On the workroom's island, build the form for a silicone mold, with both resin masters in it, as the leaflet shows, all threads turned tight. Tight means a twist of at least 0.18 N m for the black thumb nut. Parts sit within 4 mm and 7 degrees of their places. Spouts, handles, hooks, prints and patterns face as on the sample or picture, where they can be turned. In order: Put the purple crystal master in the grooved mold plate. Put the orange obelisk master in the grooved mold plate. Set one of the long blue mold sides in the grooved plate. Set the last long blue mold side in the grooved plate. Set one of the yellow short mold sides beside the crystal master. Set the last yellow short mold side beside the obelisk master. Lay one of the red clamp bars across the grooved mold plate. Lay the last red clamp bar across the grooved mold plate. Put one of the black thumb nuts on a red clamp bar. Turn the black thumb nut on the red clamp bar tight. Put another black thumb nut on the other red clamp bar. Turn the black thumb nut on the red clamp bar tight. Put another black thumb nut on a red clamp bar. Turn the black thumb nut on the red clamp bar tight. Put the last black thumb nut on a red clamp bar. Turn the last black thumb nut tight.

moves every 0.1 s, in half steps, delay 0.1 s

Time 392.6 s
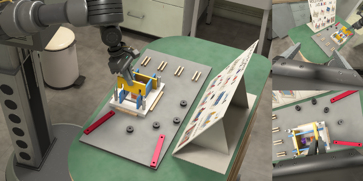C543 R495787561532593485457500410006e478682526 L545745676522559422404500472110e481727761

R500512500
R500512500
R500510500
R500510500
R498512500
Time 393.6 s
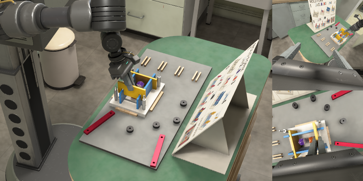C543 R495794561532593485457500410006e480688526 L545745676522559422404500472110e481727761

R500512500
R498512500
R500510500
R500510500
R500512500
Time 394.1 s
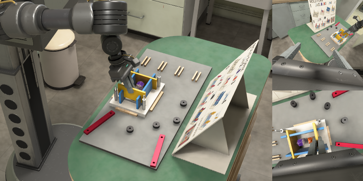C543 R496797561532593485457500410006e481691526 L545745676522559422404500472110e481727761

R498512500
R500512500
R500512500
R500512500
R498510500
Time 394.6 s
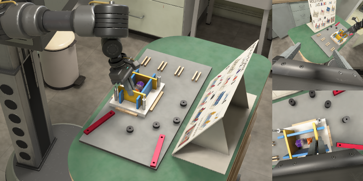C543 R496800561532593485457500410006e482694526 L545745676522559422404500472110e481727761

R498508498
hold
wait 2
R500502500500500500510
R500500500498500500508
hold
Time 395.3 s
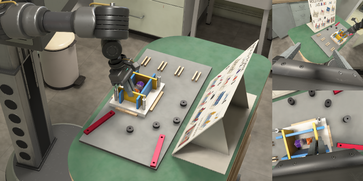C543 R495801561533593485457501410006e482696526 L545745676522559422404500472110e481727761

R500500498500500500500
hold
hold
hold
hold
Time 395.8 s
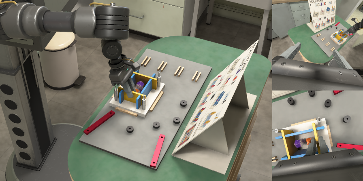C543 R495801560532593485457500410014e482696527 L545745676522559422404500472110e481727761

hold
R500488500e498482502
R500474500
R501456496500496500500
R504444489500490500500
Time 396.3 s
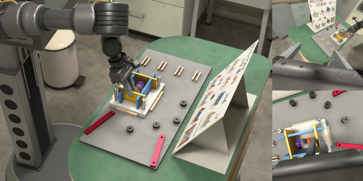C543 R495798561532593485457500410014e482693527 L545745676522559422404500472110e481727761

R511440472500478500500
R520448456500464500522
R526468434500448500500
R534488420500436500500e408520356
R537508412500430500500e398540358
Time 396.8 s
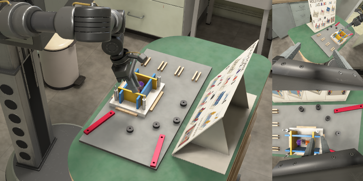C543 R500786550535593495486500401028e470684509 L545745676522559422404500472110e481727761

R536516410500426500500e398550377
R535524412500424500500e411552405
R535530412500422498500e428558430
R533536415500424498500e453552456
R531540415502424498500
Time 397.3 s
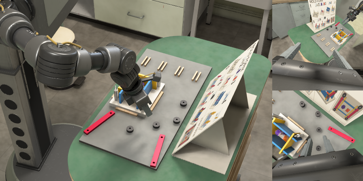C543 R509791527531593517549500413036e447696481 L544745676523559422404500472110e481727761

R531544417500424498500
R528548420500424498500e525538512
R524546432500434500500e536542520
R518544444500444500500e541538525
R513534461500460498500e535526526
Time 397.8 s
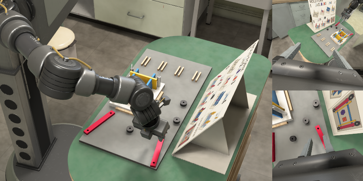C543 R516803508515593533590501457036e448707480 L545745676523559423404500472110e481727761

R507520474498474498500e524516522
R502510487498486500500
R501502496
hold
hold
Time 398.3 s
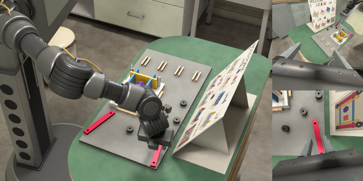C543 R517807503509593535596501473036e454711484 L545745676522559422404500472110e481727761

hold
R500506500
R500514500
R500524500
R500528498
R500522498
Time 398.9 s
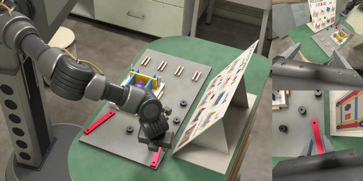C543 R518810503509593535596501473036e455712485 L545745676522559422404500472110e481727761

R500512500
R500504500500500498500
hold
hold
R500500500
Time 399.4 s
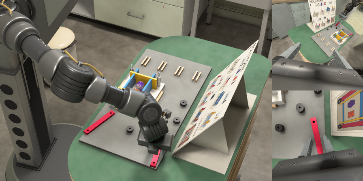C543 R518813503510593535596500473036e455714485 L545745676522559422404500472110e481727761

hold
hold
R500500500500500500464
hold
hold
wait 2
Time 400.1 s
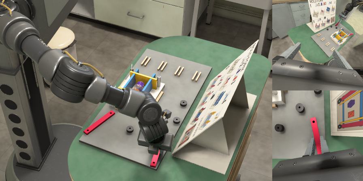C543 R518813503510593535596500473018e455715485 L545745676522559422404500472110e481727761

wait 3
R500486500
R500472502
R499450506500504500500
R497436517500510500500
R496424535500520500500
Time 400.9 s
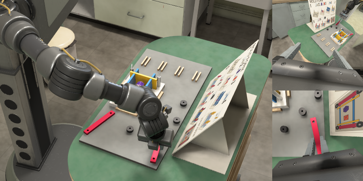C543 R518806504511593534596500471017e454711484 L545745676522559422404500472110e481727761

R494428554500532502500
R492438579502546500500
R491454595502556500500
R491464603500562500500
R491472607500564500500e521486516
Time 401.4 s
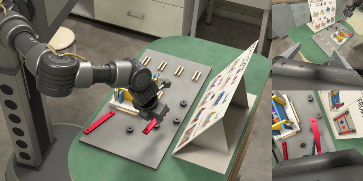C543 R516791522523593528579500439017e447704479 L544745676522559422404500472110e481727761

R490478610502562500500
R488482610502564502500
R488484610502564502500
R488488610500564500500
R486492610500564500500e598468622
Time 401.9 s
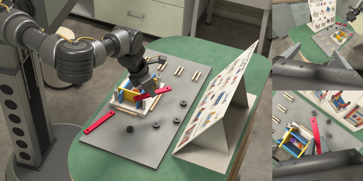C543 R513786549534593513535500406017e458700489 L545745676522559423404500472110e481727761

R486496612500566500500
R486502608500566502500
R484508609500564502500e572460680
R483512597500558500500e549448678
R487512582500550500500e530466651
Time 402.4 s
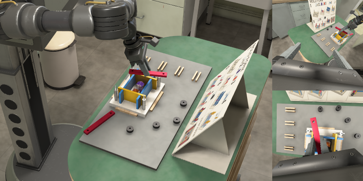C543 R510786577535593492480500402017e481693525 L545745676522559423404500472110e481727761

R489510559500536500500e517494601
R492506536502524500500e509504559
R497504515502512500500
R499502504
hold
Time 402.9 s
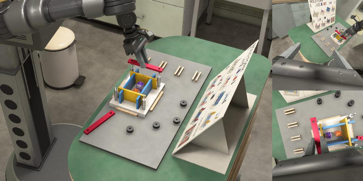C543 R508788588533593485457500410017e485689549 L545745676522559422404500472110e481727761

hold
hold
R500500500
R500504498
R500508498
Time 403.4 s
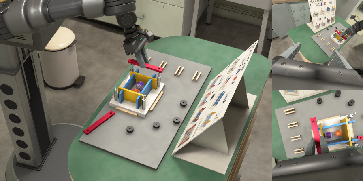C543 R508788588533593485457500410017e485689550 L545745676522559422404500472110e481727761

R500510500
R500510500
R500512500
R500512500
R500512500
